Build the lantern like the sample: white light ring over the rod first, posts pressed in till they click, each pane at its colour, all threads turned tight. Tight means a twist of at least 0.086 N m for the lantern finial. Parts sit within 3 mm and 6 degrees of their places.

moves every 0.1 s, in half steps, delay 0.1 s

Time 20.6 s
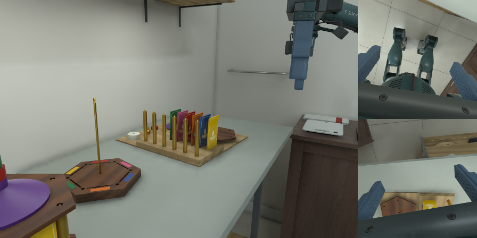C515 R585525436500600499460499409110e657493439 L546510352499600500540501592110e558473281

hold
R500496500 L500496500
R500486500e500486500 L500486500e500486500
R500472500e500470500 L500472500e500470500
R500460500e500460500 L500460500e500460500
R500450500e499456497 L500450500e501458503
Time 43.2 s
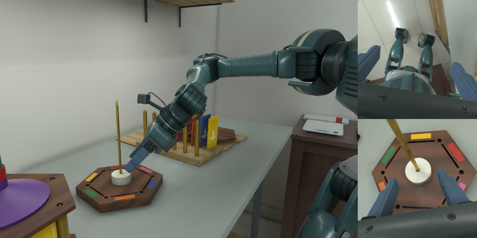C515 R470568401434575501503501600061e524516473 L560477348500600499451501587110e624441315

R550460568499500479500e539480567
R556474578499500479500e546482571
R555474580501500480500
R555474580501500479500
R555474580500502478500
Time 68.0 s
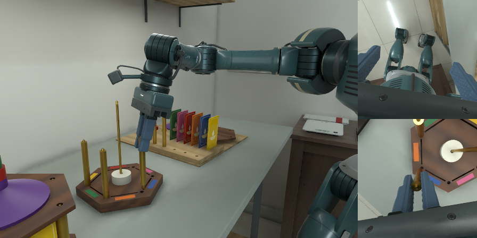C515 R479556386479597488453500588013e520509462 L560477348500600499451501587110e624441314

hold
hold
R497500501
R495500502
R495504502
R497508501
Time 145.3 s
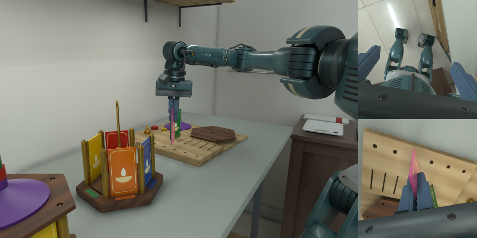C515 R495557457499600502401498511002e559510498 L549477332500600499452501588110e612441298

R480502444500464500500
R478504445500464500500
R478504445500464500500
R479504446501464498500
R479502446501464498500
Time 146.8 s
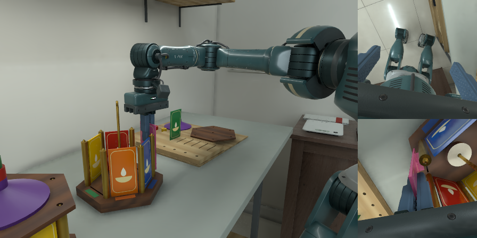C515 R479560416501600501431501427002e525507475 L549477332500600499452501588110e613441298

R500500500500500500500
hold
R498500499
R492504498504498502500
R487508496505498504500
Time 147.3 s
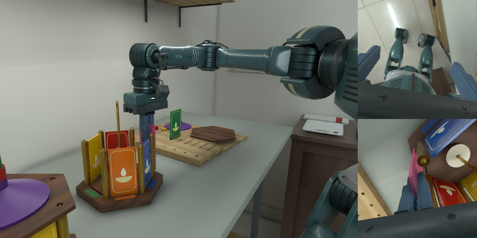C515 R479560416501600501432501427002e525507475 L549477332500600499452501588110e612441298

R486510493
R486508491
R493506492
R497506496
R499504497
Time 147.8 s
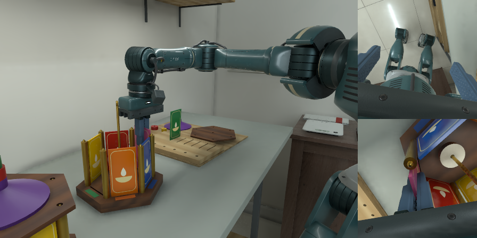C515 R476562414499600503432501426002e523507472 L549477332500600499452501588110e612441298

R497502496
R495500496
hold
R498500499
R502500501
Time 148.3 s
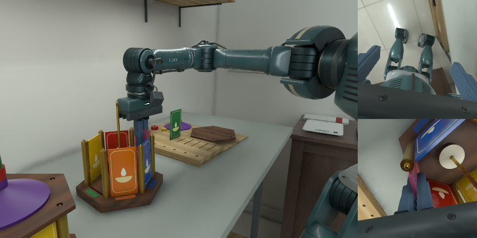C515 R475563413500600503432502426002e522507471 L549477332500600499452501588110e612441298

R502500501498500499500
R503502499497500496500
R500506500497500496500
R499508502
R497510501
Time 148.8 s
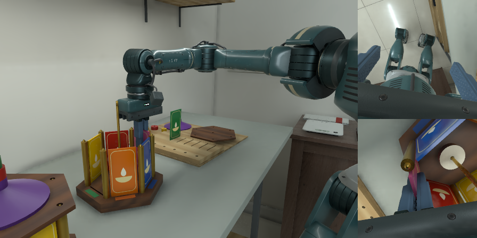C515 R475563414501600502432502426002e522508472 L549477332500600499452501588110e612441298

R497512501501500498500
R497510501504500497500
R498506499
hold
hold
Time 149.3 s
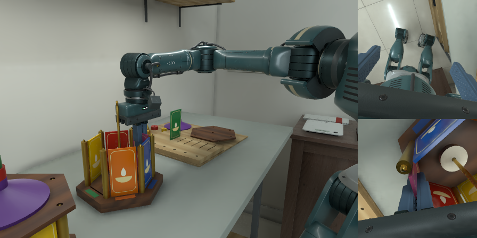C515 R475566414503600503432504427002e522508470 L549477332500600499452501588110e613441298

hold
R500500500500500500516
hold
hold
hold
R500488500
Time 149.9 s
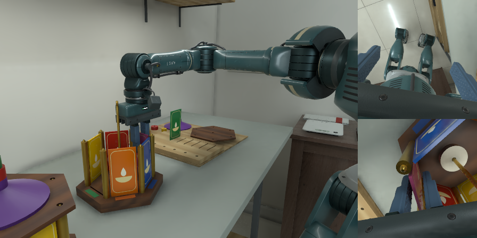C515 R475566414503600503432504427018e521508470 L549477332500600499452501588110e612441298

R500466500
R500438500
R497414501500502500500
R503422512500512500500
R511456536502526501500
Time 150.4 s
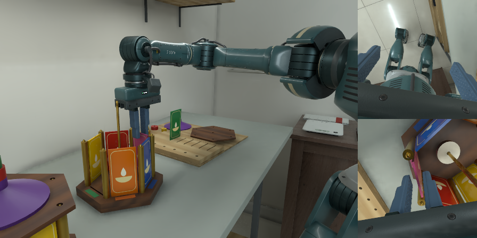C515 R475553414503600503432504427018e521505470 L549477332500600499452501588110e612441298

R520486556502534501497
R521500563500536500500
R521504563500538500500
R521504563500538500500
R521504563500536500500
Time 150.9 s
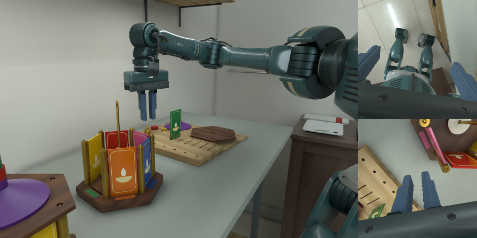C515 R479548426502600502415503447015e530506480 L549477332500600499452501588110e612441298

R519504562500536500500
R519504562500538500500
R519504562500538500500
R521504563500536500500
R521504563500536500500
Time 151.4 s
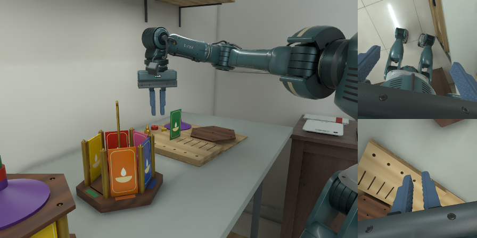C515 R485549445503600502401503484015e542508490 L549477332500600499452501588110e612441298

R519504562500538500500
R519504562502538501500
R519504562502536501500e544512519
R521504563500536500500e543514516
R521504563500536500500e542514514
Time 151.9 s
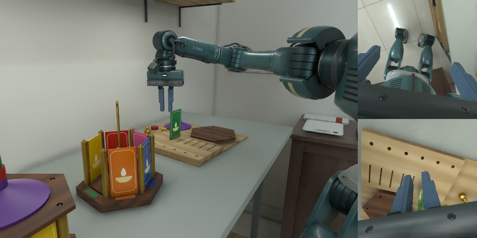C515 R491550462502600501402502519015e555510496 L549477332500600499452501588110e612441298

R519504562500538500500
R517504561500538500500
R518504560502534501500
R515504552502530501500
R512504539500522500500
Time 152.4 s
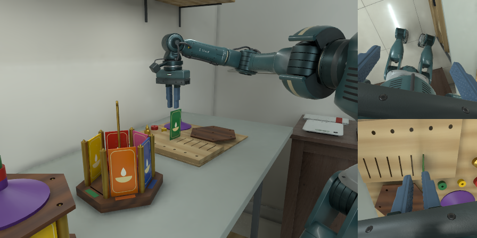C515 R496551479502600501414501552015e566513500 L549477332500600499452501588110e613441298

R507502523500512500500
R503500508500506500500
hold
hold
R501514498504500506500
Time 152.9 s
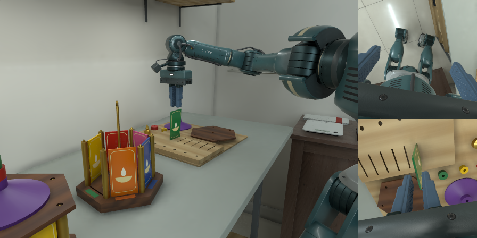C515 R498551485502600501421501561015e569513501 L549477332500600499452501588110e612441298

R501530498505502509500
R501546498e514506502
R500558500502500501500e511510501
R499556502
R499544502
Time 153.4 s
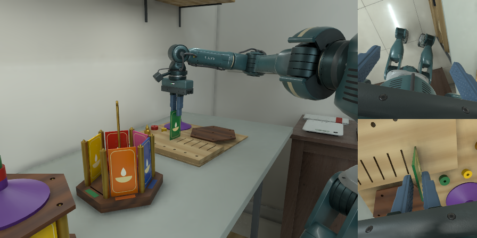C515 R498561485499600504422497562015e572514501 L549476332500600499452501588110e613441298

R502526501
hold
hold
R500498500499500502485
hold
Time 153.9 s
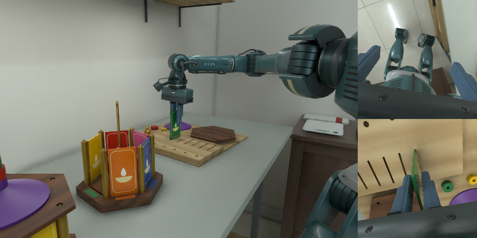C515 R498567485498600504422496562015e572514501 L549477332500600499452501588110e613440298

R498500499500500500500
hold
hold
hold
R503482499
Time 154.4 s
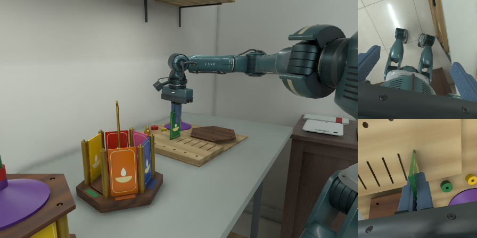C515 R498566485497600504422495562002e572514501 L549477332500600499452501588110e613440298

R503462499
R501444498
R499434493500502500500
R499436466500510500500e479504497
R498444435500518500500
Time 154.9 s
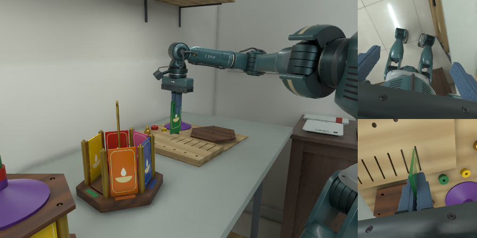C515 R498555485498600503422496562002e571513501 L549476332500600499452501588110e613440298

R497456414501524498500
R497468403499526497500
R499474400498528499500
R498472402498528499500
R498472402498528499500
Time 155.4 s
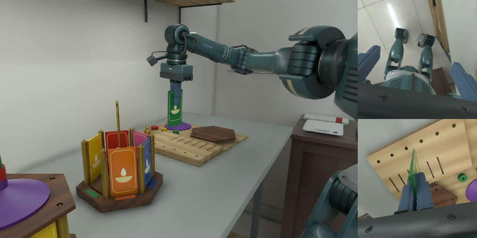C515 R497544462499600504437496578002e559511498 L549477332500600499452501588110e612441298

R496472401500530500500
R496474401500530500500
R496472401497528501500
R498472402498528499500
R496472401498528499500e432474443
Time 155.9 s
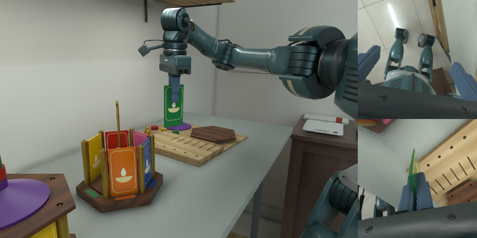C515 R496536434499600504460496591002e540506488 L549477332500600499452501588110e613441298

R496472403500528500500e434470438
R496470403499530502500e439472433
R492472401498530499500e442470426
R484472404498530499500e449466422
R465472410499532502500e458456420
